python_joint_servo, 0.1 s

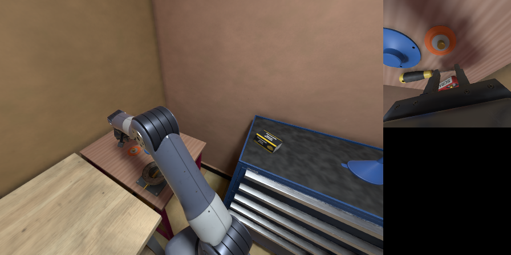R joints -24 49 58 -14 52 -147, 672 226 61, 41 -2 -91, 5 100 0, 38. Torso joints 476. Base. Camera 20 121 612, 71 -30 -64, -39 -92 0
arm.servo_j([-0.416, 0.856, 1.012, -0.239, 0.903, -2.564])
arm.gripper.move(0.038)
torso.move(0.476)
base.move(0.000, 0.000, 0.000)

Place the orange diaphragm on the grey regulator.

arm.servo_j([-0.445, 0.808, 1.102, -0.230, 0.912, -2.529])
